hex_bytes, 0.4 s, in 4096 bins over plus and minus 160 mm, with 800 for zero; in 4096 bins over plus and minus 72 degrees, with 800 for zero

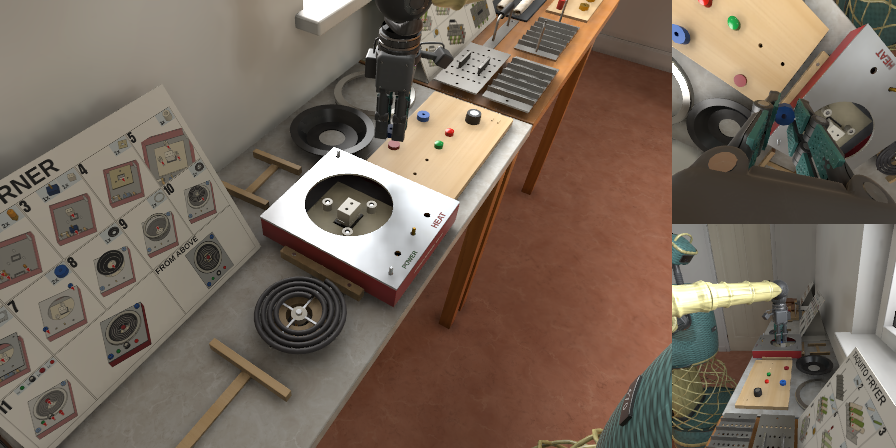R 102 530 720, 1 100 0, -23 0 -97, 22. Camera 664, 1 74 67, 100 -1 0

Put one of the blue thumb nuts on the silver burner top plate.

4DE8888117F8803727E22
